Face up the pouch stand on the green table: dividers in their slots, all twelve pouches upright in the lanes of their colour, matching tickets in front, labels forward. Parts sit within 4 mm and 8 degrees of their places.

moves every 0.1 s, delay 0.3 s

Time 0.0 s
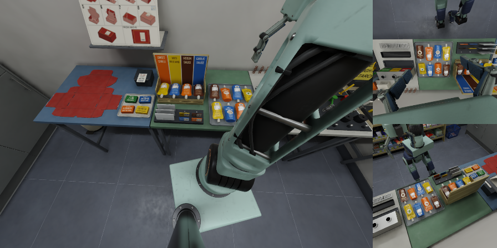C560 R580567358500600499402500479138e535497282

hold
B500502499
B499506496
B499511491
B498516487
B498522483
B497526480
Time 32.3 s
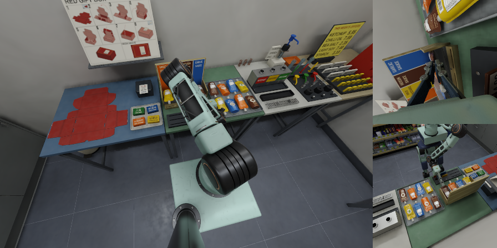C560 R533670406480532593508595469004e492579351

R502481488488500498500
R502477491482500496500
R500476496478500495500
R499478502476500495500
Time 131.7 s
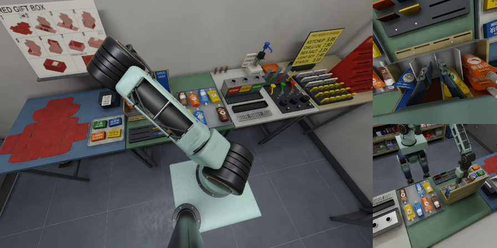C560 R439658387500600499402500479016e463545315

hold
hold
hold
hold
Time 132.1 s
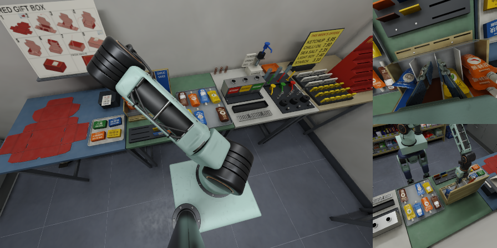C560 R439658387500600499402500479016e463545315

R496494505500500500503
R491485510500500500509
R485474518
R480465524500500500510
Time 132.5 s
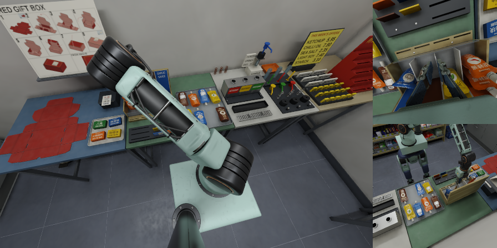C560 R439658387500600499402500479016e463545315

R478462527
R478464527
R483473520
R490483512
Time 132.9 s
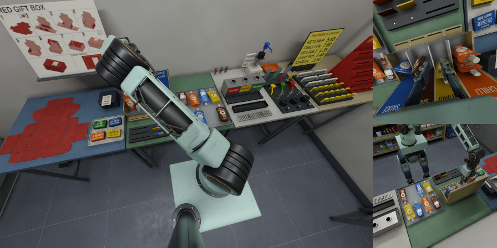C560 R432645396500600499402500479031e465548319

R495492506
R497497503
R498499501
hold
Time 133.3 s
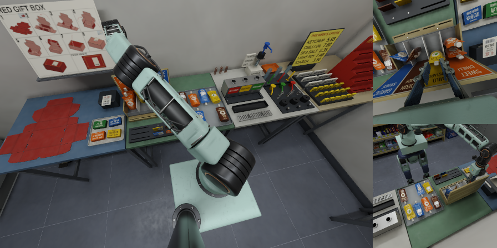C560 R425635404500600499402500479031e468556328

hold
hold
hold
hold
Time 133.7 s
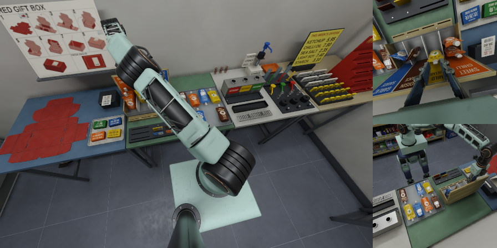C560 R425634404500600499402500479031e468557329

hold
hold
hold
hold
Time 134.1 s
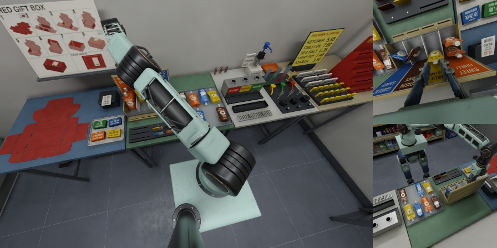C560 R425634404500600499402500479031e468557329

hold
hold
hold
hold
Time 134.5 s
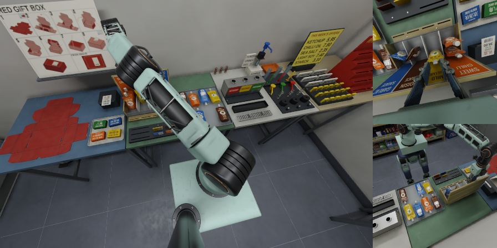C560 R425634404500600499402500479031e468557329

R509500496500493500500
R520500491500483500504e498472481
R534498484501472500500e501458475
R545498481501463500508e511452477
R551498486500457499500e519459486
R549499496500457499503e523472498
